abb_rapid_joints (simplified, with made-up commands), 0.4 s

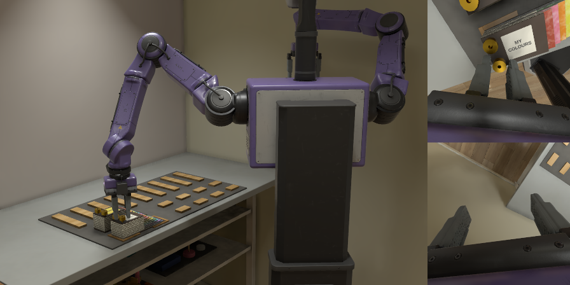R joints 143 19 60 81 102 113 -167, 483 -75 461, 0 0 -100, 0 100 0, 94. L joints 144 40 -80 127 85 -35 52, 48 559 87, 0 0 -100, 30 -95 0, 27. Torso joints 824. Base. Camera -1448 280 678, 97 -1 -24, -1 -100 -1
T_ROB_R: MoveAbsJ [142.6,19.2,60.4,81.4,101.9,112.7,-167.1], v10, fine, tool0;
T_ROB_R: g_MoveTo 94.0;
T_ROB_L: MoveAbsJ [143.7,39.9,-79.9,126.7,84.8,-35.4,52.2], v10, fine, tool0;
T_ROB_L: g_MoveTo 26.7;
Set_torso [823.8];
Set_base [0.0,0.0,0.0];

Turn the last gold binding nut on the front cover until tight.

T_ROB_L: MoveAbsJ [143.6,38.4,-80.5,127.3,83.9,-36.5,53.7], v20, fine, tool0;
T_ROB_L: g_MoveTo 23.7;
